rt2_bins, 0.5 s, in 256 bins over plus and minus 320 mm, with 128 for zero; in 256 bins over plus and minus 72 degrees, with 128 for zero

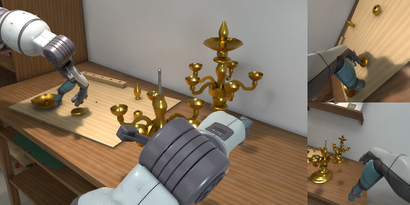R 603 -498 277, 29 43 -86, 88 23 41, 119, tips 21 -14 152, 30 130 154, 6 130 155. L 580 349 75, -37 34 -87, -91 -33 26, 65, tips 21 -15 153, 34 -101 155, 9 -101 155. Base. Camera 236 -939 664, 44 79 -42, 86 -50 -3

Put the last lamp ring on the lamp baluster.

0 128 128 128 128 128 128 0 128 128 128 128 128 128 128 128 128 128 128 122 129 128 128 115 128 128 128 128 128 128 128 128 128 128 128 128
